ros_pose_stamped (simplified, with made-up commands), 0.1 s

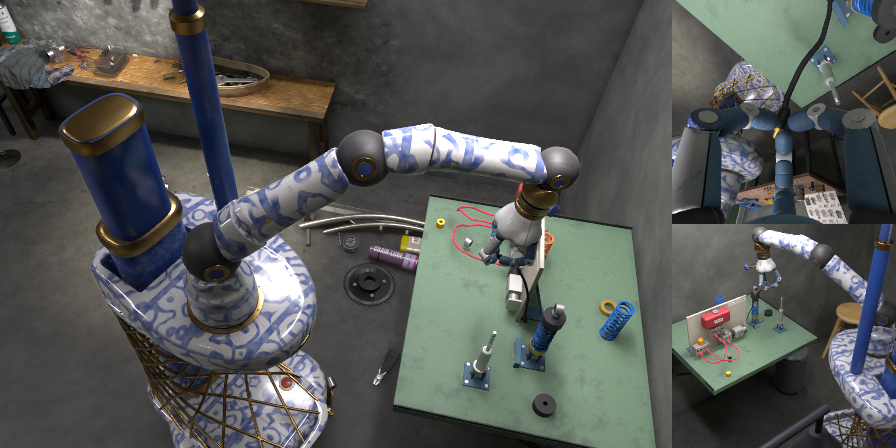R 478 357 963, -15 -16 -98, 63 -78 4, 11, tips 0 -15 133, 11 7 132, -10 6 132. Base. Camera 642 -396 1923, -38 51 -77, 80 60 0
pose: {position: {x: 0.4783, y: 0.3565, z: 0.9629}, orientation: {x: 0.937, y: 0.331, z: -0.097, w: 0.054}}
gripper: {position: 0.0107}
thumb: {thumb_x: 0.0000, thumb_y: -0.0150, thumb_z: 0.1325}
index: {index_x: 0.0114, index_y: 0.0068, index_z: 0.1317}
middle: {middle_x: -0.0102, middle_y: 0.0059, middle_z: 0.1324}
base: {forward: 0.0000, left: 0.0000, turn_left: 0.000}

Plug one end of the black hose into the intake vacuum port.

pose: {position: {x: 0.4791, y: 0.3571, z: 0.9625}, orientation: {x: 0.937, y: 0.331, z: -0.097, w: 0.053}}
gripper: {position: 0.0000}
thumb: {thumb_x: 0.0000, thumb_y: -0.0108, thumb_z: 0.1301}
index: {index_x: 0.0101, index_y: 0.0038, index_z: 0.1300}
middle: {middle_x: -0.0095, middle_y: 0.0037, middle_z: 0.1312}
base: {forward: -0.0323, left: -0.0124, turn_left: 0.000}
